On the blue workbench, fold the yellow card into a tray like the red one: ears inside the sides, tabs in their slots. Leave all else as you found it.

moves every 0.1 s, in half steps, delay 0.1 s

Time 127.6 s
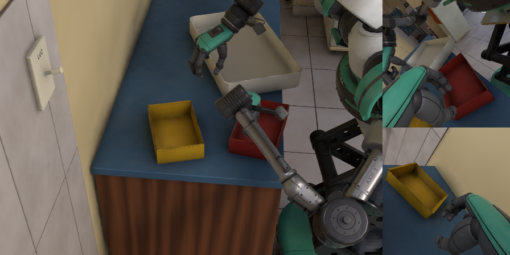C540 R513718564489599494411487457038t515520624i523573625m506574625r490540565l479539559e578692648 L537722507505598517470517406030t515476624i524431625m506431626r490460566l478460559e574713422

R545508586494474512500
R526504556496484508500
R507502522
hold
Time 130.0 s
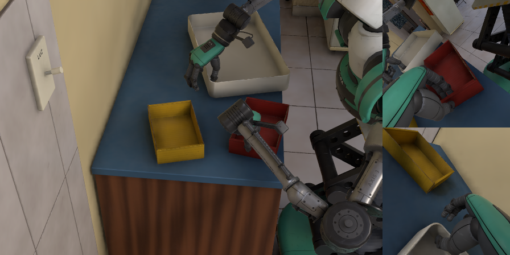C540 R507738575496600497410495456037t515520624i523572625m506572625r490540566l478539560e588691652 L537737507503600508470509405006t515465624i524445626m506445626r490460566l479461560e577716422

R446498515500514500500 L500500500500498500500t500496499i499502499m500502499
R450498511498512501500 L495498504500490500500t500491497i499504498m499503497r500500498l500500498
R456500512500510503500t499502500 L492498509500478500500t501486494i498506497m499506496r500500497l501500497
R463500511501510502500 L489498511500474500500r500500497
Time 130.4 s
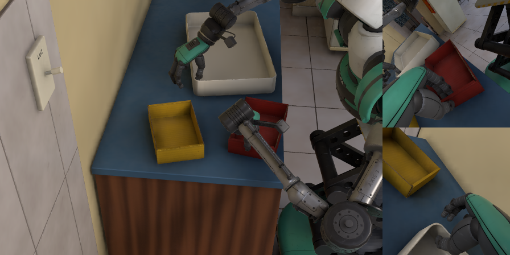C540 R496738578496600497407495465037t515520624i523572625m506572625r490540566l478539560e582695649 L537737507502600508475509404003t515464624i524446625m506445625r490460565l479461559e578716421

R473496508t500501500i500501500m500501500 L490498513500474500500t502486495i499507497m500508496r500500497l501499497
R492486503500504500500 L490500513500474500500m500508497r500500497
R511474501t500498500i500503500m500503500 L491502512500476500500t501489497i499505498m500506498r500500498l500500499e504496492
R517454499t500497500 L495500507501484502500t500496499i499501500m499502499r500500501l500501501
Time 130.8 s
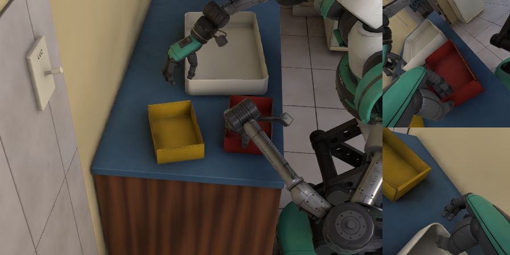C540 R492736580495600498405495469037t515521624i523573625m506573625r490540566l478539560e579696647 L534737510501600508494508401002t515464624i524447625m507446625r490460561l479460555e579716421

R514440499500498503500 Lt500499500i499499501m499500500r500500502
R514434499498496507500t500496500i500503500m500503500e510472510 L500500500t500500499i499499500m499499500
R517438499497494510500i500502500m500502500 Lt500499499i500501499m500500499
R523440497494490515500t501495500i500504500m500504500 L501498502t500499499i500500499m500500499
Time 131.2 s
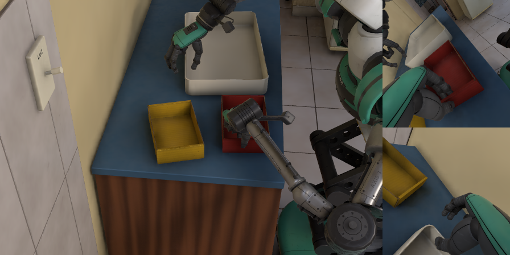C540 R495724579492600497406491467044t514518624i523577625m506577625r490540566l478539560e580692649 L534737510500600509499509400005t515465624i523445626m506445626r490460563l479461556e579716420

R529444498492486519500t501498500i500502500m500502500 L500490500t500501500i500498500m500497500
R532446498491484520500t500495500i500505500m500504500 L502464499t500508500i501489500m500489500r500500501l500500501
R530448496491486520500m500503500 L502440496502500499500t500505500i500493500m500494500r500500502l500500502
R519468498494492512500t500497500 L502434486507500499500t500508500i500491500m500492500
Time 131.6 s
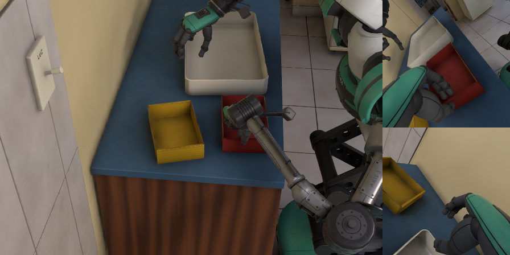C540 R500712579479597490412477459053t515513624i523581625m506581625r490540566l478539560e589686653 L534732510500600509499509400016t515469624i524439625m506438625r490460564l479461557e578715420

R507490499498496504500 L501440476514500499500t500504500i500497500m500497500r500500502l500500502
L502446468522500498500t500508500i500493500m500492500
L503450462524500499500t500503500i500497500m500497500
L505450461526500500500t500507500i500493500m500493500
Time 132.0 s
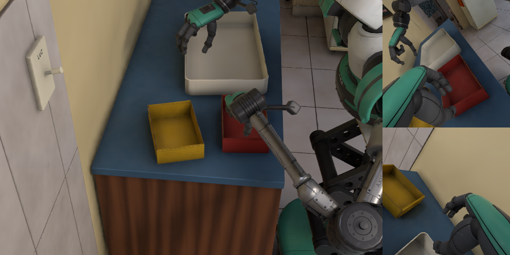C540 R502710578475596488414473457056t515511624i523582625m506582625r490540566l478539560e593684655 L535720506500598521499521402030t515476624i524432625m506431625r490460566l479461559e580712416

L504454463523500500500t500508500i500492500m500492500
L503472478516500500500t500506500
L501490492i500496500
hold
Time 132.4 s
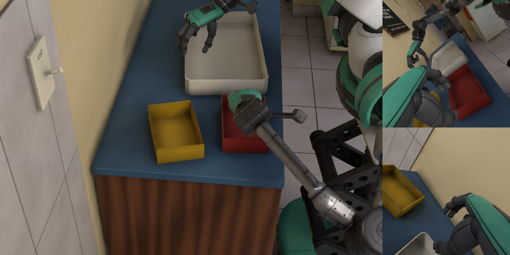C540 R502710578475596488414473457056t515511624i523582625m506582625r490540566l478539560e593684655 L535712500500594534499534406045t515483624i524424625m506423625r490460566l478461559e588710411

hold
hold
hold
hold
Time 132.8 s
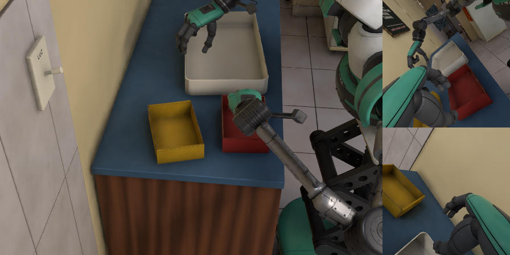C540 R502710579476596488414473457056t515511624i523582625m506582625r490540566l478539560e593684655 L535712500500594534499534406046t515484624i524423625m506423625r490460566l478461559e588710411

hold
hold
hold
hold
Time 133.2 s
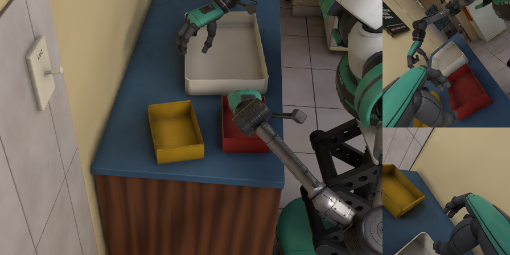C540 R502710578476596488414473457056t515511624i523582625m506582625r490540566l478539560e593684655 L535712500500594534499534406046t515484624i524423625m506423625r490460566l478461559e588710411

done
